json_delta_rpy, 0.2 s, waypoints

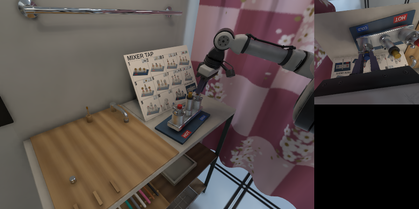R 651 -164 142, 20 7 -98, -30 96 1, 18. Base. Camera 232 351 451, 70 -49 -53, -54 -84 5

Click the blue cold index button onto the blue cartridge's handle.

{"arm": {"position": {"x": 0.3, "y": -0.2, "z": -4.4}, "rotation": {"roll": -0.1, "pitch": 0.0, "yaw": 0.0}, "grip": 0.00}}
